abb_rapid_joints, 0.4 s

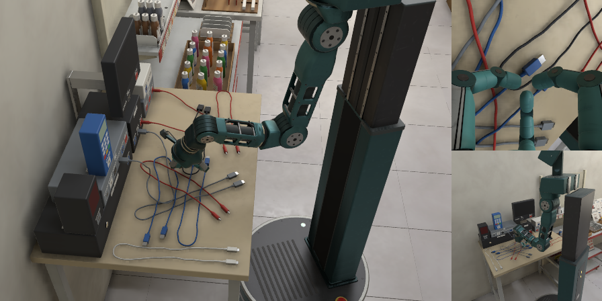R joints 0 4 108 -18 -82 163, 414 -100 34, -20 -45 -87, -97 -5 25, 17, tips 0 -17 136, 14 8 136, -15 8 136. Torso joints 715. Base. Camera 654 1071 1220, -21 -69 -69, -96 28 1
MoveAbsJ [0.1,3.5,107.7,-18.3,-82.1,162.8], vmax, fine, tool0;
g_MoveTo 16.6;
Set_thumb [0.0,-16.7,136.4];
Set_index [14.2,8.2,136.1];
Set_middle [-14.6,8.4,136.3];
Set_torso [714.8];
Set_base [0.0,0.0,0.0];

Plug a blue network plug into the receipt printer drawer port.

MoveAbsJ [1.9,2.6,101.6,-18.3,-75.2,164.3], vmax, fine, tool0;
Set_thumb [0.0,-16.8,136.6];
Set_index [14.4,7.9,136.2];
Set_middle [-15.0,8.2,136.5];
Set_base [0.1,0.0,0.0];
